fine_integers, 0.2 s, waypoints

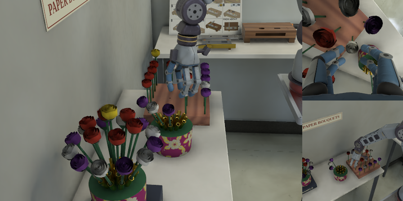R 760 197 93, 11 9 -99, -62 79 0, 40, tips 18 -28 146, 18 28 147, -18 28 146, -18 -28 146. Camera 705 1178 575, 14 -87 -47, -99 -13 -5
76031,19722,9263,-9845,28391,688,3973,1845,-2758,14606,1842,2815,14662,-1842,2763,14629,-1842,-2787,14637

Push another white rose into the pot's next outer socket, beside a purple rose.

76017,19755,9159,-9811,28372,639,2751,1845,-2169,14603,1842,2042,14662,-1842,2161,14627,-1842,-2168,14636
